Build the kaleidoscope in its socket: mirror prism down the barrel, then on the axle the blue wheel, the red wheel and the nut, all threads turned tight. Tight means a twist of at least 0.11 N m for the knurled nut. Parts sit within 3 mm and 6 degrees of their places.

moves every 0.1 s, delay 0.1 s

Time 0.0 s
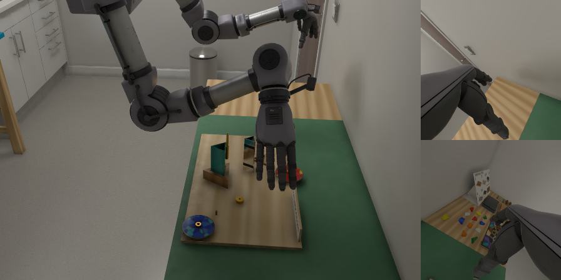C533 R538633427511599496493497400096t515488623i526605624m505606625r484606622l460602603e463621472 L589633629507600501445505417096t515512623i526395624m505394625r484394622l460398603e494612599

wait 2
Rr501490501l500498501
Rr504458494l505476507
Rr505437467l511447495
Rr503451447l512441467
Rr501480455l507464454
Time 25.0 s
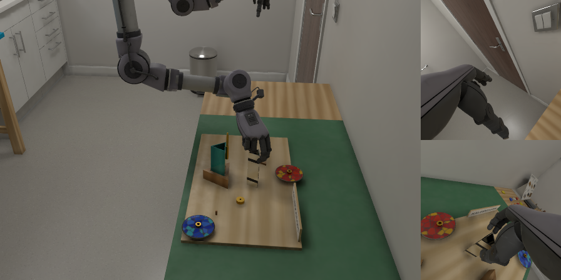C533 R534683514500600500547500412046t515517624i523578625m505577625r489540566l473538560e441624544 L557633729507600503460505409096t515512623i526395624m505394625r484394622l460398603e469612683

hold
Rt500503500i500497500m500496500
Rt500505500i500496500m500495500
Ri500496500m500495500
Rt500503500i500496500m500495500
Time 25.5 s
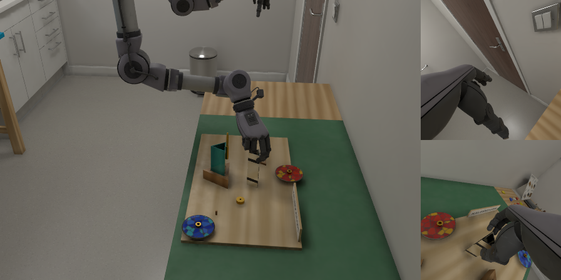C533 R534683514500600500547499412039t515520624i523574625m505573625r489540566l473538560e441624544 L557633729507600502460505409096t515512623i526395624m505394625r484394622l460398603e469612683

Rt500503500i500496500m500495500
Ri500496500m500495500
Rt500503500i500496500m500495500
Rt500503500i500496500m500495500
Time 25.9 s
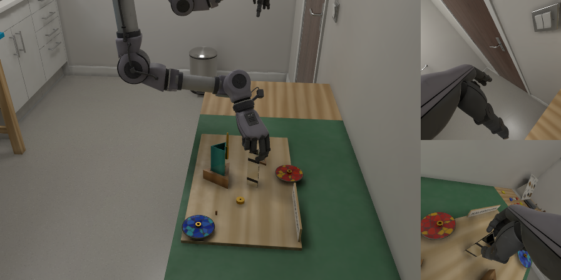C533 R534683514500600500547499412030t515523624i523570625m505567625r489540566l473538560e441624544 L557633729507600503460505409096t515512623i526395624m505394625r484394622l460398603e469612683

Rt500503500i500496500m500495500
Rt500503500i500496500m500495500
Rt500499500i500496500m500500499
Ri500496500m500501499
Ri500495500
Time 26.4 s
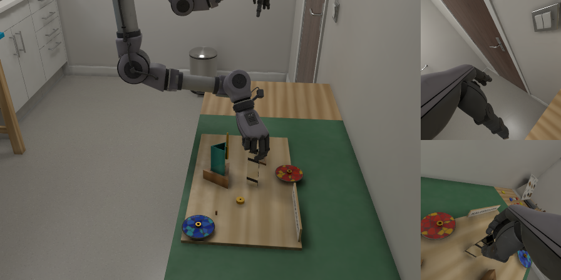C533 R534683514500600500547499412025t515524624i522565625m505563626r489540566l473538560e441624544 L557633729507600503460505409096t515512623i526395624m505394625r484394622l460398603e469612683

Ri500495500
Ri499494500
Ri499494499
Rt500506500i500497499m500499500
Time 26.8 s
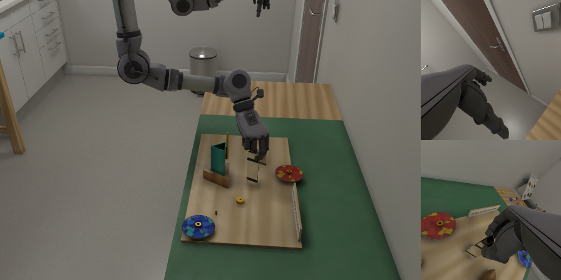C533 R534683514500600500547499412025t515522624i522561626m505564625r489540566l473538560e441624544 L557633729507600503460505409096t515512623i526395624m505394625r484394622l460398603e469612683

Rt501511498i500497498m500496499r500500497l500500498
Rt501515497i500495498m500495498
Rt501511497r500500497l500500497
R501493500t501508498i500495498m500496498r500500497
